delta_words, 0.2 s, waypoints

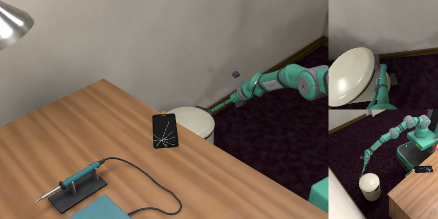R 144 1107 1514, -67 67 31, 57 19 80, 40. Camera 1435, -3 58 82, 100 6 0

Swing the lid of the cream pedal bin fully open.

R left 9 up 45 near 13 cw 1 tipright 3
